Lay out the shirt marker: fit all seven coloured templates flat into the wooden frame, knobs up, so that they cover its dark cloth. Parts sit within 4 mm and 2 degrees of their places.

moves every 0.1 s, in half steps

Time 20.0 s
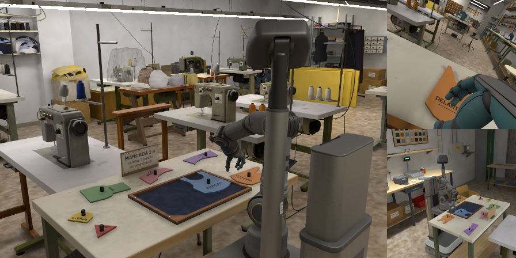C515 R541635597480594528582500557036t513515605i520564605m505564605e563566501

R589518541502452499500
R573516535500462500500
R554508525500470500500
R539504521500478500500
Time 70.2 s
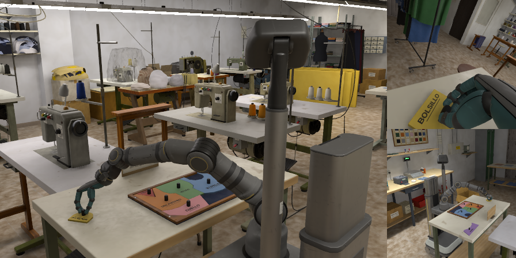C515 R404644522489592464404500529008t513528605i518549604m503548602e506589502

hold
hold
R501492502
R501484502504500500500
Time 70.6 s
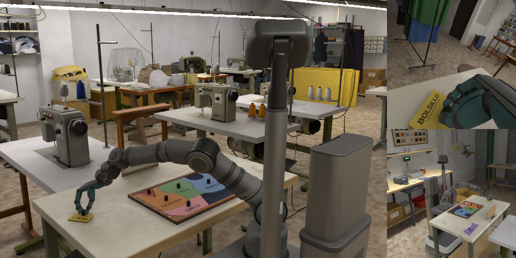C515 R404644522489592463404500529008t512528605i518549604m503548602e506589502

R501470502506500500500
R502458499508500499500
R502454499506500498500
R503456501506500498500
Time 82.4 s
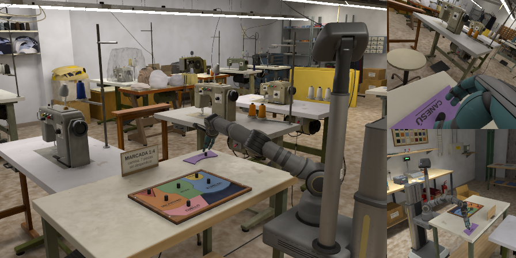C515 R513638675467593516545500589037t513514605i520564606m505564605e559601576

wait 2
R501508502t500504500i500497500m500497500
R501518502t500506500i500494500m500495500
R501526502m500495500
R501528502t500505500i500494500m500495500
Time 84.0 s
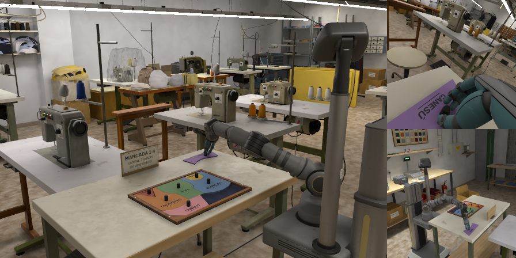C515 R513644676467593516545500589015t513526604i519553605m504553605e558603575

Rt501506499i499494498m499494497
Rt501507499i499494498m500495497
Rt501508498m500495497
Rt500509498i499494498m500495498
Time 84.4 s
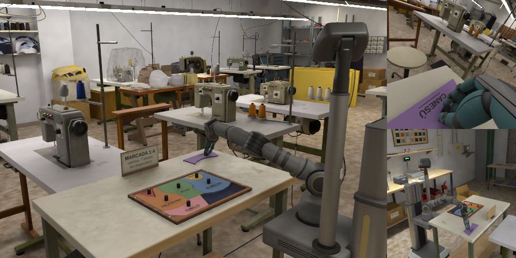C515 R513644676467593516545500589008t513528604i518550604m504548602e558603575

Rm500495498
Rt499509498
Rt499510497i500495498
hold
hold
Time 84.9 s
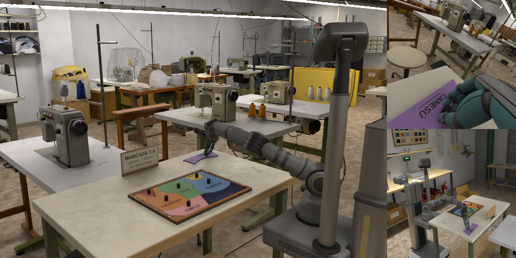C515 R513644676467593516545500589007t512528605i518549604m503548602e558603575

R501494502499500498500
R501484502498500496500
R501470502498500494500
R501458502498500494500
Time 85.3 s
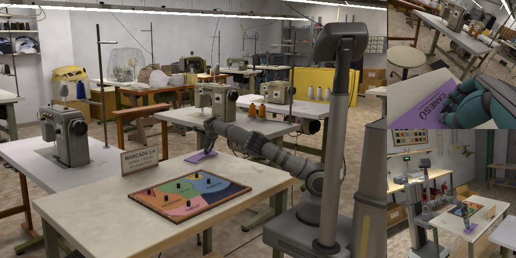C515 R513641676469594516545500589007t511528605i518549604m503548602e559603576

R500454500498500494500
R500456500498500494500
R501466502
R501476502
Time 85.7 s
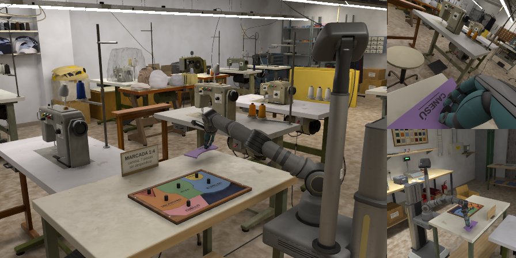C515 R513634676472595515546500589007t511528605i518549604m503548602e560602580

hold
R500494500
hold
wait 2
R502496490500492500500
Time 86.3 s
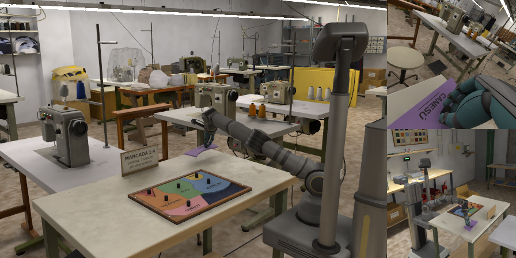C515 R513633676472595514545500589007t511528605i518549604m503548602e561602581

R503494477498482501500e499476461
R506492456498466501500
R507494443498456501500
R507496430501446502500
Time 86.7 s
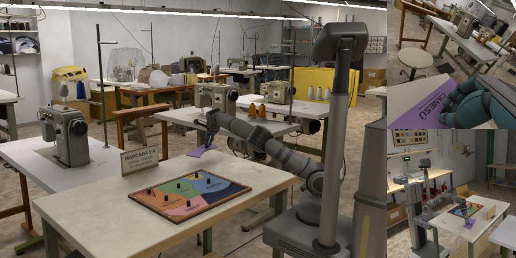C515 R513632669470595509530501595007t511528605i518549604m503548602e562595572

R508500421499440503500
R507500417499438503500
R507502417496436502500
R507500419496436502500
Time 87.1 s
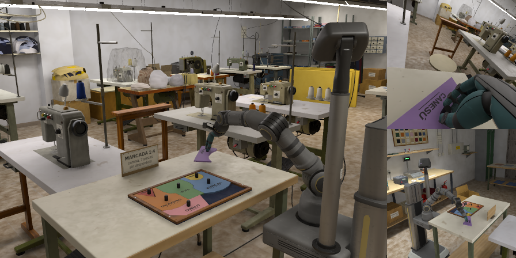C515 R514633655467594497494501600007t511528605i518549604m503548602e573581563

R507500419496436502500
R507498419496436502500
R505498420496436500500
R505496420496436500500
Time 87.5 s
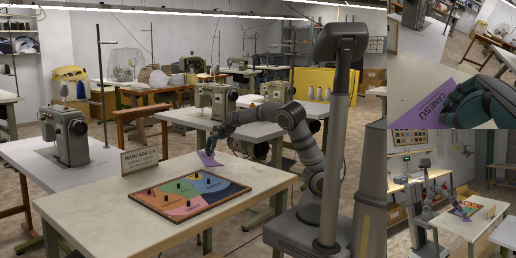C515 R515633640470594483456502590007t511528605i518549604m503548602e588572563

R505498418496436500500
R505498418496436502500
R503498419498436501500
R503498419497436499500
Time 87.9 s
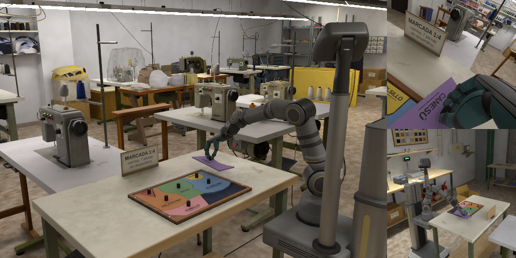C515 R516633625479594471425503566007t511528605i518549603m503548602e596569564

R503498419497436499500
R505500418497436499500
R505500418498436501500
R502500417500436500500
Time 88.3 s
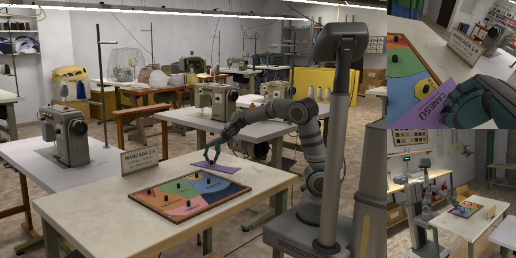C515 R517633609492593465406504533007t511528605i518549603m503548602e598568565

R502498417500436500500
R502498417500436500500
R504500416497436499500
R504500416497436499500
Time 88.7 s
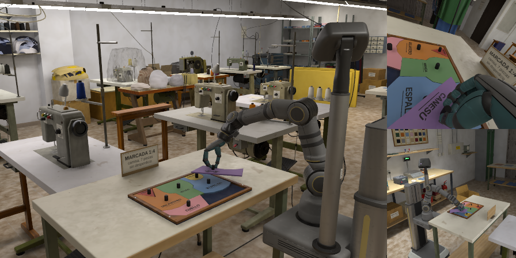C515 R518632594505594465400504494007t511528605i518549603m503548602e597568564

R504500416499438498500
R502498417500438500500
R503498414500438500500e478508488
R503498414498436501500e472508486
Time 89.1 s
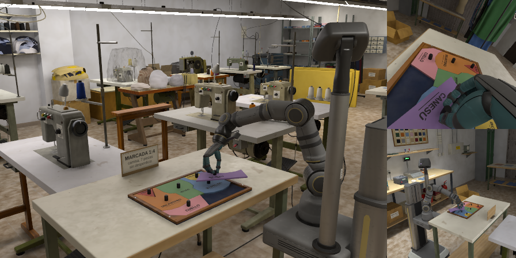C515 R519632579519594470410504457007t511528605i518549603m503548602e594569563

R503500414500436500500
R504500420500442500500
R503506429500448500500
R504518442498458501500
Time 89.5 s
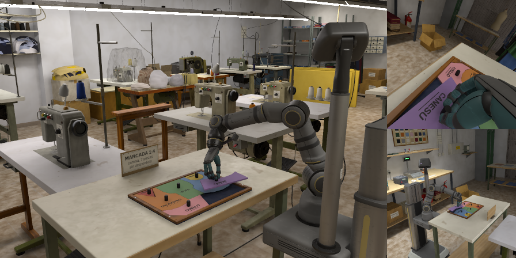C515 R519633565528594479431504428007t511528605i518549603m503548602e590571561

R503532455497466499500
R502536473500480500500
R501532487500490500500
R501520497
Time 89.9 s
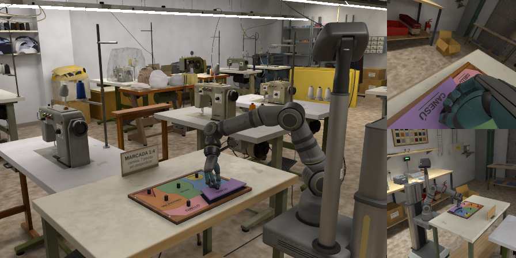C515 R520638559531594483443504418007t511528605i518549603m503548602e586572560

hold
hold
hold
R499498503502502499500
hold
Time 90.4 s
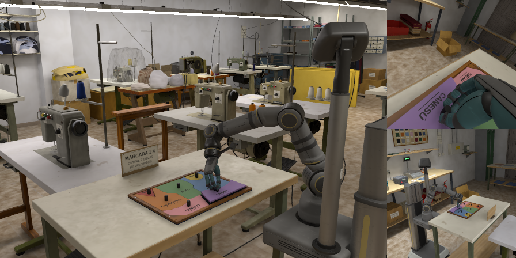C515 R520640559531594483443504418007t511528605i518549603m503548602e586572560

R499500503504502498500
R499502503
R499502503502502499500
R501504502
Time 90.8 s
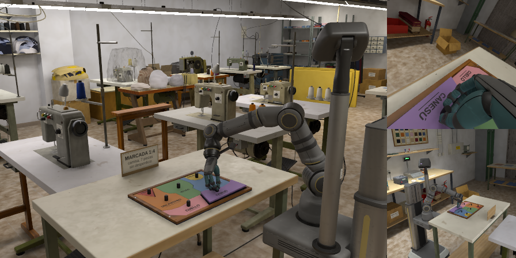C515 R519640559531594484443506418007t511528605i518549603m503548602e586572560

R501506502
R501508502
R501508502
R501510502
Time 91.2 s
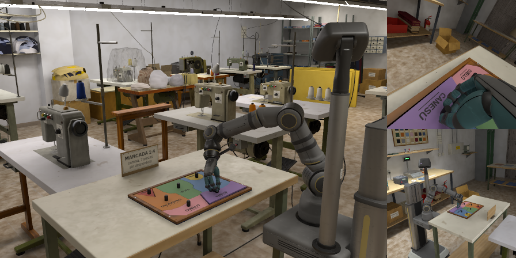C515 R519642559531594484442506419007t511528605i518549603m503548602e585573560

R501508502
R501508502
hold
hold
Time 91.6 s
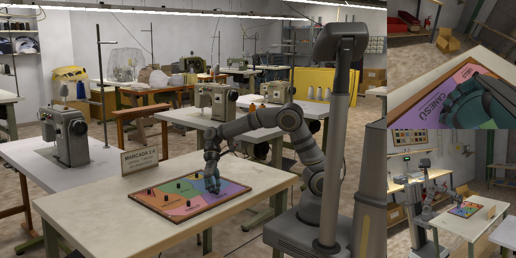C515 R519643559531594484442506419007t511528605i518549603m503548602e585573560

hold
Rt500505499i500498499m500497499
R501502502t501500500i500500501m500499500
R501500502t500499500i500501500m500501500
R501498502t500498500i500502500m500502500
R501480502t500498500i500502500m500503500
R503460501t500497500i500503500m500504500
R507432501t500490500i500510501m500511502
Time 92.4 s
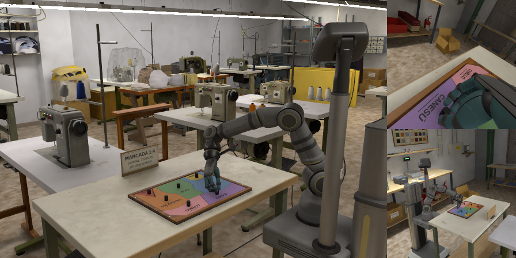C515 R519641559531594484442506419013t511525605i518551604m503551602e586572560

R517414499t501486499i501517501m501517502
R541408500t501482499i501521501m501521502
R569412499t501481500i501522501m502521502
R593424500t501481500i501521500m501521501
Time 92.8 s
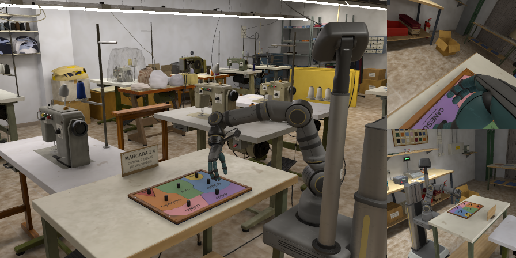C515 R525626559531594484442506419052t512508604i519573606m504572605e595569560

R604432500i500512500m501514500
R604444500t500491499m501507499
R598450500t500496500
R584458499
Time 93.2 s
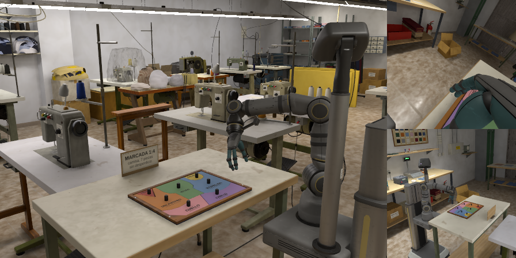C515 R543615559531594484442505419078t512494604i520585606m505585605e614566560

R570462501
R552470500
R535476501
R520486500
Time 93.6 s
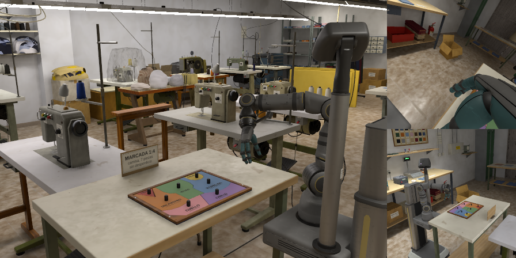C515 R554609558531594484442505419079t513493604i520585606m506585605e625567560

R507492501500500500500
hold
hold
R499500503
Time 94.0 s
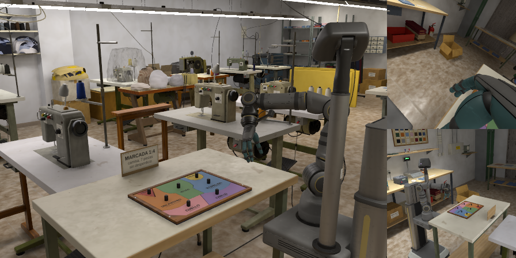C515 R555608558531594484442506419079t513493604i520585606m506585605e626567560

hold
hold
hold
hold
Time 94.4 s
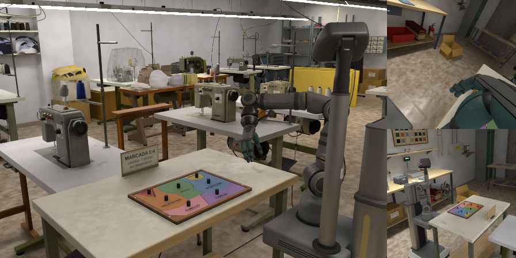C515 R555608558531594484442506419079t513493604i520585606m506585605e625567560

hold
hold
hold
hold
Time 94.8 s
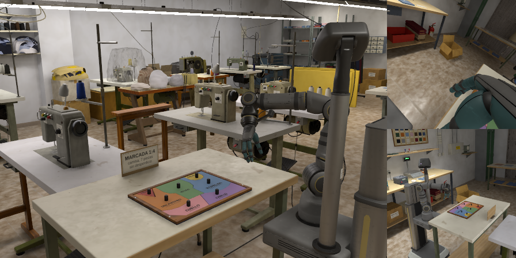C515 R555608558531594484442506419079t513493604i520585606m506585605e625567560

done
